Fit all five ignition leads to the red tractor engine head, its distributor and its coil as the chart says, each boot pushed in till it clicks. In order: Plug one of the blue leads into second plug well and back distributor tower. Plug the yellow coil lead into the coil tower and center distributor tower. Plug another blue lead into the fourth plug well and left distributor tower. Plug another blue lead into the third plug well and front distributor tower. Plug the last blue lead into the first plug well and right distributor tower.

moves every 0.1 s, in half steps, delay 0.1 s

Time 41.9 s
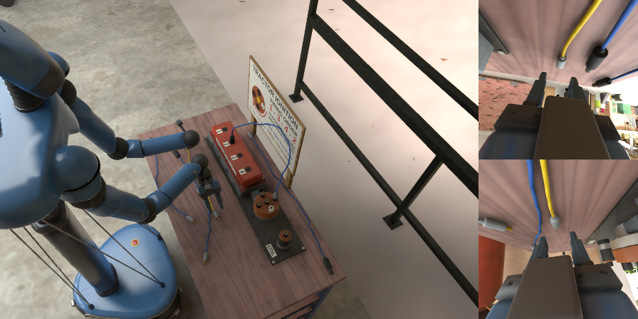C554 R483873446528577442590500543045e418819417 L441873547474577558409500459046e379822494

R500520497 L499520501501498499500
R501526496 L497528500
R501528496 L497530500
R500528497 L499526501
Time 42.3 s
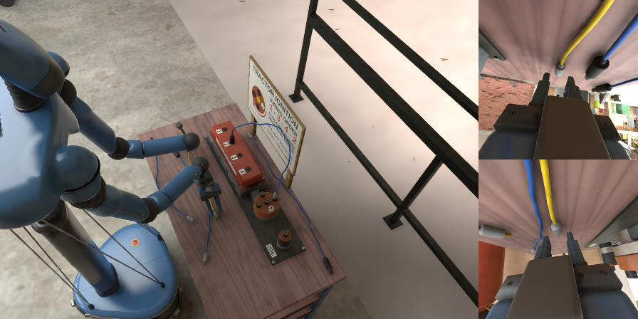C554 R484878445527577442590500543033e418819417 L441878547473576559409500458034e379822494

R499524499 L499522501
R500518500 L499518501
R500510500 L499512501
R500506500 L500506500
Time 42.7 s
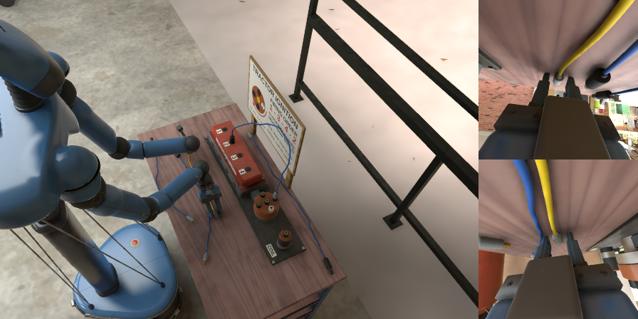C554 R484883444527577442590500543033e419819418 L441883547473576559409500458034e380822495

hold
hold
hold
R500504500499500501467 L500504500500500500466
hold
